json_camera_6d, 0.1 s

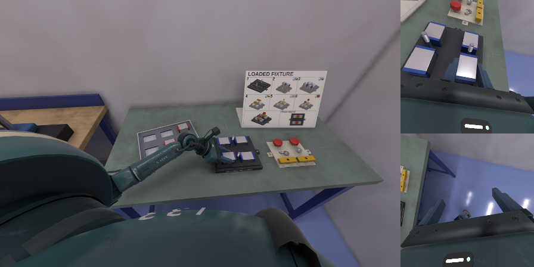R 503 273 61, 39 45 80, 52 61 -60, 110. L 124 100 630, 82 34 45, 9 71 -70, 40. Base. Head 25 46. Camera 574, 0 -70 -72
{"right": {"position": [0.503, 0.273, 0.061], "rotation": [0.757, -0.653, -0.007, 0.521, 0.611, -0.596], "gripper": 0.110}, "left": {"position": [0.124, 0.100, 0.630], "rotation": [0.559, -0.614, -0.558, 0.088, 0.713, -0.696], "gripper": 0.040}, "base": [0.000, 0.000, 0.000], "head": [0.438, 0.797]}

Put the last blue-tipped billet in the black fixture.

{"right": {"position": [0.503, 0.273, 0.061], "rotation": [0.757, -0.653, -0.007, 0.521, 0.611, -0.596], "gripper": 0.110}, "left": {"position": [0.124, 0.102, 0.633], "rotation": [0.558, -0.614, -0.558, 0.088, 0.713, -0.696], "gripper": 0.028}, "base": [0.000, 0.000, 0.000], "head": [0.436, 0.796]}
